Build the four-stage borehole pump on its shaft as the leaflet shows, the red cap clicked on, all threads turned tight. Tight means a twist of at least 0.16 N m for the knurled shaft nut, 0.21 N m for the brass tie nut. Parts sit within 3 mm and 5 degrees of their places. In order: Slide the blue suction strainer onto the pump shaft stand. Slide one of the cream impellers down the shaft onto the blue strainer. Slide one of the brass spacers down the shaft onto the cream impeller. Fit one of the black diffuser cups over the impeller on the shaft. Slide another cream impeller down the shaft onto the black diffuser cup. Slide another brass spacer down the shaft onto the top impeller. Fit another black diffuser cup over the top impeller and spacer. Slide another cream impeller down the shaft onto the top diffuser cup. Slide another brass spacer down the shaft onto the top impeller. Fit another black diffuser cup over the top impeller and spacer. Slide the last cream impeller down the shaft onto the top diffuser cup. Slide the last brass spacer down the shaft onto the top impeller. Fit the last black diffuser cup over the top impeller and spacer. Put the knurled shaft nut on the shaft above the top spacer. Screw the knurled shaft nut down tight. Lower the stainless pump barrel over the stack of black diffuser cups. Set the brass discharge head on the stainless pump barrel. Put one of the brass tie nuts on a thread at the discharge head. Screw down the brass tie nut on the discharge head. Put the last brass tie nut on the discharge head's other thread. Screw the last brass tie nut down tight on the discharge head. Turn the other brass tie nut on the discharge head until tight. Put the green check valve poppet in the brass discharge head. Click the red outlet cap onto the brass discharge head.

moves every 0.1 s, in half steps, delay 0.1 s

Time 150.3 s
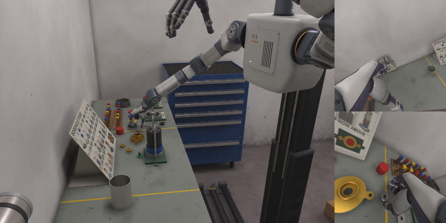C522 R454685640500600501405500530036t515521624i523573625m506573625r490540566l478539560e546591636 L518521438500600500592500538096t515512623i521394624m504394625r487393622l472396602e597511400

hold
hold
hold
hold
R500510500
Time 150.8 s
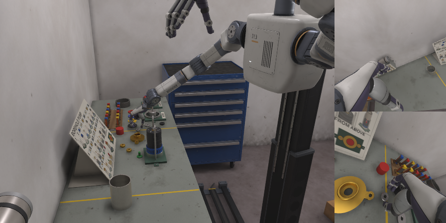C522 R454685639500600501405500530037t515521624i523573625m506573625r490540566l478539560e546591636 L517521438500600500592500538096t515512623i521394624m504394625r487393622l472396602e597511400

R501520498t500503500i500497500m500497500
R501526498t501504500i500499500m500499500r500500499l501500499
R501522498t500502500i500498500m500498500r500500499l501500500
R500514500t500502500
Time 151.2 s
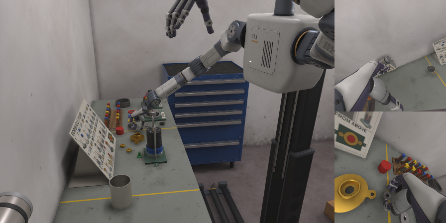C522 R454690639500600500405500530032t515524624i523571625m506571625r490540566l479539559e545593633 L517521438500600500592500538096t515512623i521394624m504394625r487393622l472396602e597511400

Rt500498500i500501500m500501500r500500501
Rt500503500i500499500m500499500r500500499l500500499
Ri500496500m500496500r500500501l499500500
Ri500496500l500501500
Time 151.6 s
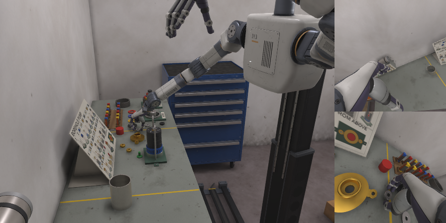C522 R454690639500600501405500530029t515526624i523570625m506569625r490540566l479539559e544594632 L517521438500600500592500538096t515512623i521394624m504394625r487393622l472396602e597511400

Rt500503500i500496500m500496500r500500501l500500501
Ri500496500m500496500
Rt500503500
Ri500498500m500496500
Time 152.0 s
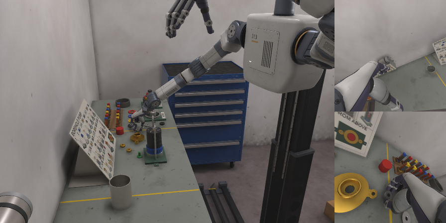C522 R454690639500600501405500530022t515528624i523565625m506564625r490540567l478539560e544594632 L517521438500600500592500538096t515512623i521394624m504394625r487393622l472396602e597511400

Rt500498500i500501500m500496500
Rt500500501i500499500m500501500
Rt500505499i500497499m500500499r500500499l500500499
Rt501509498i500496499m500498499r500500497l501500497
Rt500505499i500498500m500499500
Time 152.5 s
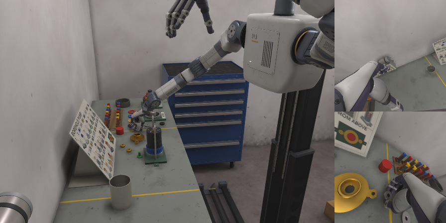C522 R454690639500600501405500530021t515528624i524565625m506564625r490540566l478539560e544594632 L517521438500600500592500538096t515512623i521394624m504394625r487393622l472396602e597511400

Rt501505499i499496500m500498500r500500497l501500497
Rt501505499i499495499m500497499r500500497l500500497
Rt501507498r500500497
Rr500500497l500501498
